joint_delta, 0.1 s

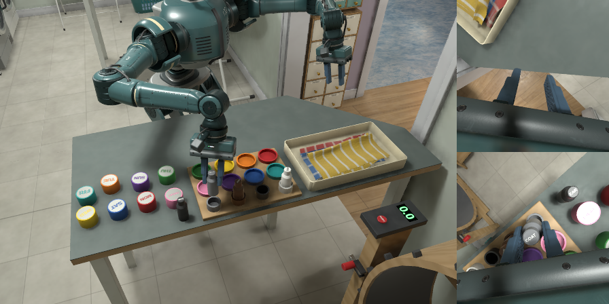R joints 105 62 -101 85 -101 90 -98, 523 -450 121, 15 -26 -95, -87 -50 0, 29. L joints 95 36 -83 91 83 -91 -38, 544 159 144, 24 -1 -97, -97 5 -25, 39. Torso joints 293. Base. Camera 1006 -916 822, -50 55 -67, 75 66 -2

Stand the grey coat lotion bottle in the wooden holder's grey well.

R487502497503495486505495 B500500500
